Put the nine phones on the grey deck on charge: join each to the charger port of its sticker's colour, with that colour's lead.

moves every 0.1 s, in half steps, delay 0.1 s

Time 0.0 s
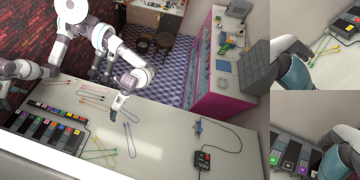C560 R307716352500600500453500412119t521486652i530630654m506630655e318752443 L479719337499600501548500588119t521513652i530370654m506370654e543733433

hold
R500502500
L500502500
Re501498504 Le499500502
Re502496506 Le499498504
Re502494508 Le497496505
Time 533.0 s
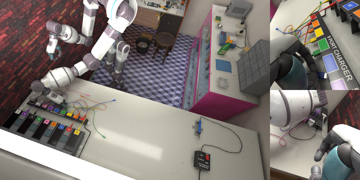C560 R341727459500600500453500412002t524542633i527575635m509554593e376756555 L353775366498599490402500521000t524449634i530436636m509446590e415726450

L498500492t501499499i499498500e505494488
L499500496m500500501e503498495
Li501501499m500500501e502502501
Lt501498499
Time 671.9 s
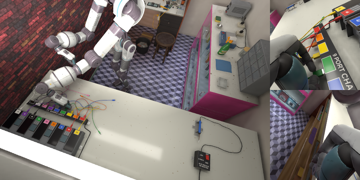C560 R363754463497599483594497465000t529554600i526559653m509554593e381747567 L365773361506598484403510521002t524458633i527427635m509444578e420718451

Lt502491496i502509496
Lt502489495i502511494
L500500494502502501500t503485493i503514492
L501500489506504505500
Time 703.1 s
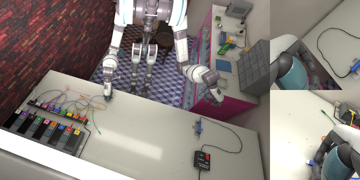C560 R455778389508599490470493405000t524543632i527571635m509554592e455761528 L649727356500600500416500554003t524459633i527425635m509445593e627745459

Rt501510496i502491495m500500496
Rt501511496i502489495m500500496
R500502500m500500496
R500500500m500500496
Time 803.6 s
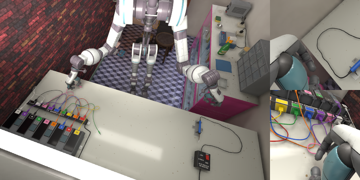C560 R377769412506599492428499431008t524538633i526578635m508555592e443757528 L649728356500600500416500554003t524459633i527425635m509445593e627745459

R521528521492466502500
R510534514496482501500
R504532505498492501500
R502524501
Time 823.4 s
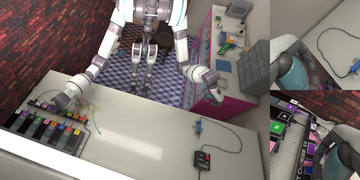C560 R352764355490599493413495550000t522549633i529564636m509556578e433727448 L649727356500600500416500554003t524459633i527425635m509445593e627745459

R500506500498504486500
R500512500496508472500
R500514500494506466500
R498514501494504466500
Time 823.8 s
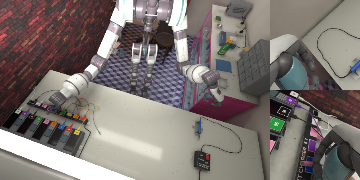C560 R353765355504600491415508553000t522549633i529564636m509556578e433724445 L649727356500600500416500554003t524459633i527425635m509445593e627745459

R496512501497502470500
R494508502499502475500
R492508502497500482500
R490508503496500489500
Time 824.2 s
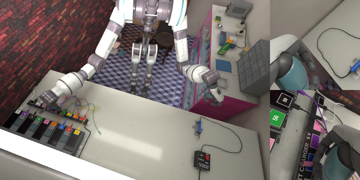C560 R353767355524596488420526554000t522549633i529564636m509556578e429717441 L649727356500600500416500554003t524459633i527425635m509445593e627745459

R489512505
R489514504
R489514504
R489514504
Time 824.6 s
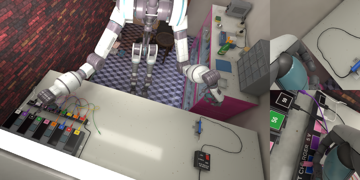C560 R351767356526596487420529553000t522549634i529563636m509556578e427715441 L650728356500600500416500554003t524459633i527425635m509445593e627745459

hold
R494514502
hold
hold
R501506502497502497500
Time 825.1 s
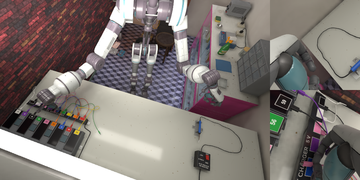C560 R350767356526596487420529553000t522549633i529563636m509556578e427715441 L650728356500600500416500554003t524459633i527425635m509445593e627745459

R503498503493502496500
R507496510488500493500
R514496519485500492500e508540533
R515498521483500493500
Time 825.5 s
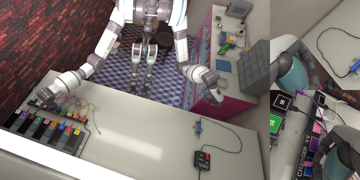C560 R351766357528594482421533552000t522549633i529564636m509556578e428718443 L649728356500600500416500554003t524459633i527425635m509445593e627745459

R509502516486500496500
R503506510493500496500
R499510502
R496512501
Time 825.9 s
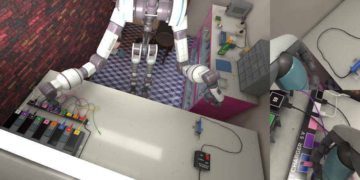C560 R353766360532591473423541549000t522549633i529564636m509556578e430725449 L650727356500600500416500554003t524459633i527425635m509445593e627745459

R494510502
R495506504501500502500
R495506504501500504500
R496506501504500507500
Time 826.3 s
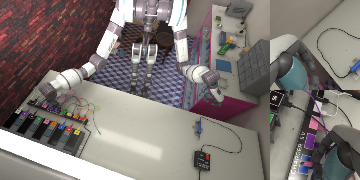C560 R352768360532591473423541549000t522549633i529564636m509556578e429725449 L649727356500600500416500554003t524459633i527425635m509445593e627745459

R496504501504500507500
R498502501502500506500t504513493i501488492
Rt503509496i500492495
Rt503508496i500494496
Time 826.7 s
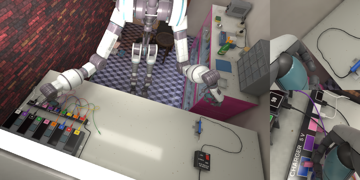C560 R351769360527593475421536550000t522549633i529564636m509556578e429726450 L649727356500600500416500554003t524459633i527425635m509445593e627745459

hold
hold
hold
hold
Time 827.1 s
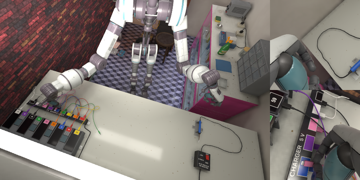C560 R351769360527593475421536549000t521549633i528565636m509556578e430726450 L649727356500600500416500554003t524459633i527425635m509445593e627745459

hold
hold
hold
R498502499
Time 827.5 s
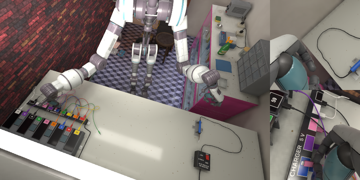C560 R351769360527593475421536549000t521549633i528565636m509556578e430726450 L649727356500600500416500554003t524459633i527425635m509445593e627745459

R495504497502500501500
R497502497508500512500
R499502498511500524500
R502502499513500529500i501493495
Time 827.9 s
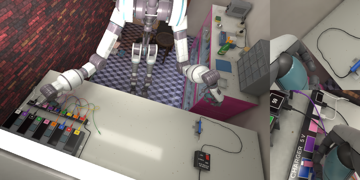C560 R350769360524594477420532550000t521549633i528565636m509556578e429725449 L649727356500600500416500554003t524459633i527425635m509445593e627745459

R502502499513500529500t504510496i501491495
R500502500515500529500t504511495i502490494
R500502500515500529500t505512494i503489493
R500502500513500528500t505513493i502488492
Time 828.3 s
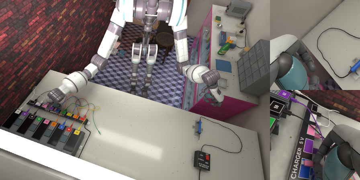C560 R349769361500599489415506552000t522549634i529564636m509556578e432728451 L650727356500600500416500554003t524459633i527425635m509445593e627745459

R500504500511500522500t504515492i502486491
R500502500506502513500
hold
R498502501500500500500
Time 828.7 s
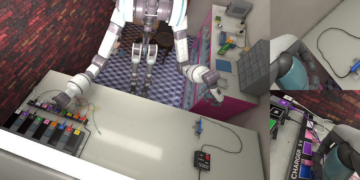C560 R349769361487599494415492553000t522550633i528564636m509556578e433729452 L650727356500600500416500554003t524459633i527425635m509445593e627745459

Rt504511494i501490493
Rt504512494i502489493
Rt504511495i502490494
Rt504507497i502493496
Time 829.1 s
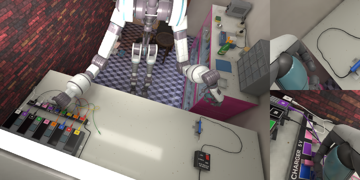C560 R349769361487599494415492553000t521550633i528565636m509556578e432729452 L649727356500600500416500554003t524459633i527425635m509445593e627745459

R499496498t504509496i502491495
R500480492502502499500t504511495i502490494
R498468480504504499500t504508496i501493495
R497468461503508497500i501493496
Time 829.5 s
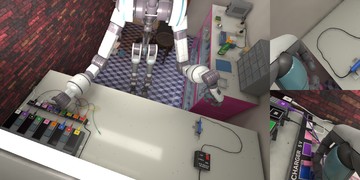C560 R349767360487599495416492553000t521549634i528565636m509556578e432728451 L649727356500600500416500554003t524459633i527425635m509445593e627745459

R494482447505510494500
R495494441506512494500
R494500445507512496500t504509495i501491494
R497504455503506497500t504511494i502490493
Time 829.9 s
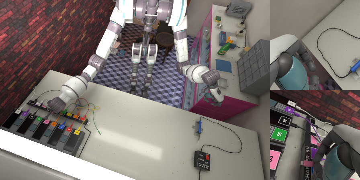C560 R348763350490600499419493559000t521549634i528565636m509556578e431713436 L649727356500600500416500554003t524459633i527425635m509445593e627745459

R498504471499502498500t505512494i503489493
R498502488t505513493i503487492
Rt504510495i501490494
R500500500500500500500t504507497i502493496
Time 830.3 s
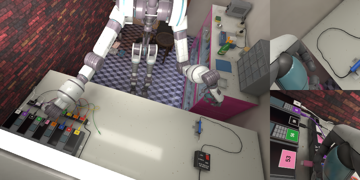C560 R348763343492600501421493561000t521549633i528565636m509556578e430698426 L649727356500600500416500554003t524459633i527425635m509445593e627745459

hold
hold
hold
R498500494488500495500
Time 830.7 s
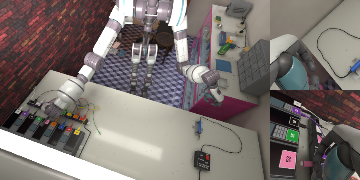C560 R348763343492600501421493561000t522549634i529565636m509556578e430698426 L649727356500600500416500554003t524459633i527425635m509445593e627745459

R495500489477498492500
R494500494481498493500t503508496
Rt503507496
hold
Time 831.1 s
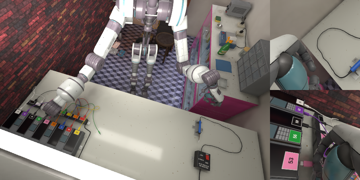C560 R347764342496599491421503561000t522549634i529565636m509556578e430703430 L649727356500600500416500554003t524459633i527425635m509445593e627745459

hold
Ri500493496
hold
hold
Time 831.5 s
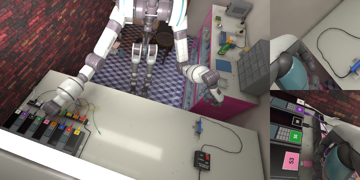C560 R347763341496599490421503561000t522549634i529565636m509556578e430703430 L650728356500600500416500554003t524459633i527425635m509445593e627745459

R498502501
R498504499
hold
R499500498
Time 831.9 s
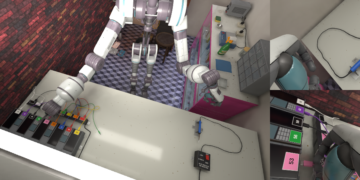C560 R347764341496599490421503561000t521549633i528565636m509556578e430703430 L649727356500600500416500554003t524459633i527425635m509445593e627745459

R499500496
hold
R499498496
R499500496
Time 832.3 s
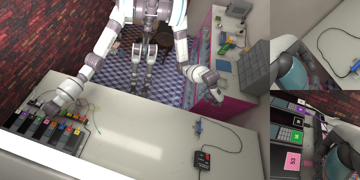C560 R347764341496599490421503561000t521549633i528565636m509556578e430702429 L649727356500600500416500554003t524459633i527425635m509445593e627745459

hold
Rt504509496i501492495
Rt504510495i502491494
Rt505512494i503489493
Rt505514493i503487492
R501500502t505515492i503486491
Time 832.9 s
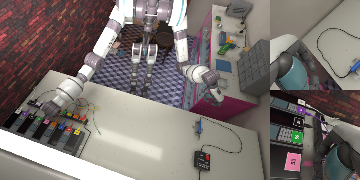C560 R346764340496599490421503561000t521549633i528565636m509556578e429701428 L649727356500600500416500554003t524459633i527425635m509445593e627745459

R501500504
hold
R501500502t504511494i502490493
Rt504507497i501493496
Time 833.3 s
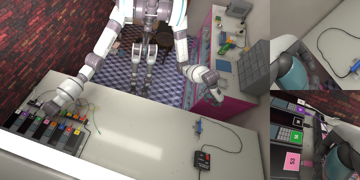C560 R347764341496599490421503561000t521549633i528565636m509556578e430702429 L649727356500600500416500554003t524459633i527425635m509445593e627745459

hold
hold
hold
R502500499495498506500
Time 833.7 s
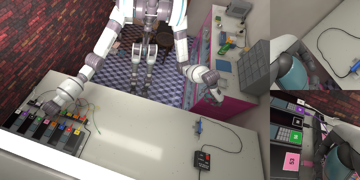C560 R347763341496599490421503561000t521549634i528565636m509556578e430703429 L649727356500600500416500554003t524459633i527425635m509445593e627745459

R504500499492494509500
R502502501494496506500t504508496
hold
hold
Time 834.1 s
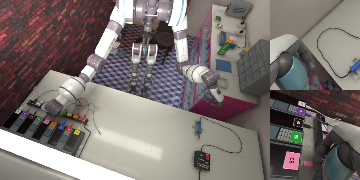C560 R347764341493599486419502559000t521549634i528565636m509556578e431709433 L649728356500600500416500554003t524459633i527425635m509445593e627746459

hold
hold
hold
R500502500
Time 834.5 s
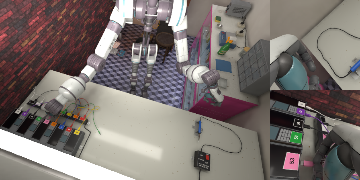C560 R347764341493599486419503559000t521549634i528565636m509556578e431709433 L649727356500600500416500554003t524459633i527425635m509445593e627745459

hold
R499502498
hold
hold
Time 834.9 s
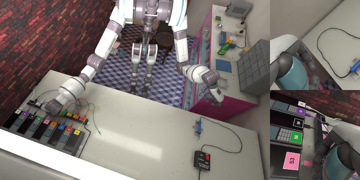C560 R347764341493599486419503559000t521549634i528565636m509556578e431709433 L649727356500600500416500554003t524459633i527425635m509445593e627745459

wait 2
R499500498
R499500496
R499500496
hold
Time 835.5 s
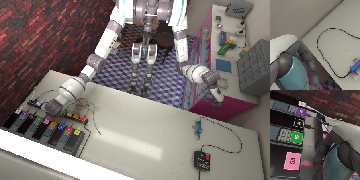C560 R347764340493599486419503559000t521549634i528565636m509556578e431708432 L649727356500600500416500554003t524459633i527425635m509445593e627745459

Rt504510495i502491494
Rt504511495i502490494
Rt505512494i503489493
R501500496t505514492i503487491
Rt505515492i503486491
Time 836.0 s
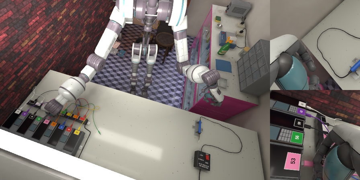C560 R346764340493599485419503559000t521549633i528565636m509556578e431708432 L649727356500600500416500554003t524459633i527425635m509445593e627745459

R500500494
R498500494
R498500492
hold
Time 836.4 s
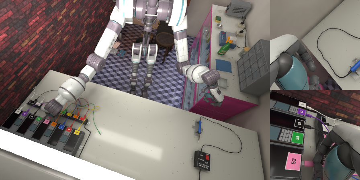C560 R346764340492599485419503559000t521550633i528565636m509556578e431707432 L649727356500600500416500554003t524459633i527425635m509445593e627745459

hold
hold
L499502498
hold
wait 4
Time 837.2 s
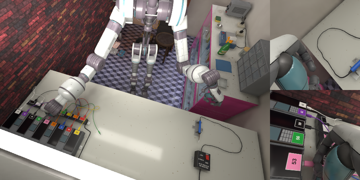C560 R346763340492599485419503559000t521550633i528565636m509556578e431707431 L650727356500600500416500554003t524459633i527425635m509445593e627745459

R501502491
R501502489
R501502489
R500502487
hold
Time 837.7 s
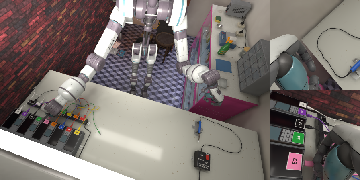C560 R346764339492599485419503559000t521550633i528565636m509556578e431706431 L650727356500600500416500554003t524459633i527425635m509445593e627745459

R500500485
hold
hold
hold
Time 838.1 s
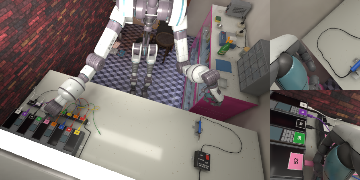C560 R346763338492599485419503559000t521550633i528565636m509556578e431705430 L650727356500600500416500554003t524459633i527425635m509445593e627745459

hold
R501502489
R502502487
hold
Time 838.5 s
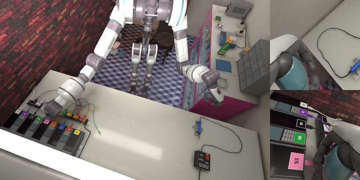C560 R346764338492599485419503559000t521550633i528565636m509556578e431704430 L649727356500600500416500554003t524459633i527425635m509445593e627745459

R500502487
hold
hold
R501502496
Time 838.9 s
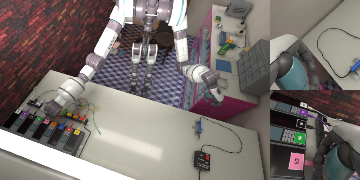C560 R346763338492599485419503559000t521551633i528566636m509556578e431704430 L649727357500600500416500554003t524459633i527425635m509445593e627745459

R501500502
R501500502t505508494i502491493m500499503
Rt504499498i500501497m500498509
Rt503492500i498509499m500499508
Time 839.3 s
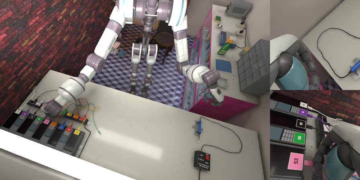C560 R346763339492599485419503559000t521550633i528565636m509555580e431706431 L650727356500600500416500554003t524459633i527425635m509445593e627745459

Rt503491501i498510500m500499510
Rt502491501m500500503
Rt502494501i500502501m500500503
Rt501499500m500500503
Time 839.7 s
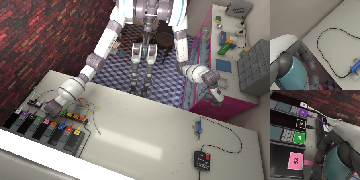C560 R347763339493599485419503559002t524542633i527575635m509554590e431706431 L650727356500600500416500554003t524459633i527425635m509445593e627745459

R500496500t500501500m500500503
R501480502t499502500
R501460504
R501446504
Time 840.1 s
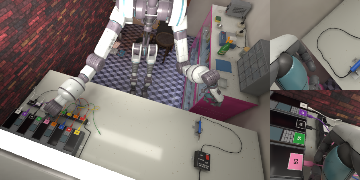C560 R346762339493599486419502559003t525541633i527575636m509554593e431706431 L649728356500600500416500554003t524459633i527425635m509445593e627745459

R501444504
R501452502
R500466500
R500482500
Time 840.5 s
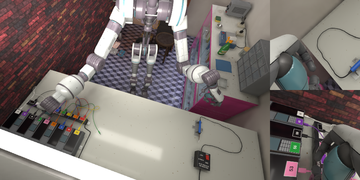C560 R347750339493599485419503559002t524542633i527575636m509554593e431706431 L649727356500600500416500554003t524459633i527425635m509445593e627745459

hold
hold
B500500501
B500500510
